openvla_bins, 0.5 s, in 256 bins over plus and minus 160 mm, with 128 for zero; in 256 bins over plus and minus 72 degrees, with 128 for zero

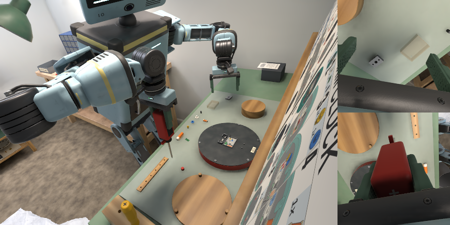R -18 33 642, 17 81 56, -79 -23 57, 42. L 283 -119 1001, 18 81 56, -97 7 22, 110. Base. Camera 651, -18 -80 -57

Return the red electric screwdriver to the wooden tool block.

63 176 80 129 134 132 73 128 128 128 128 128 128 254 128 128 128
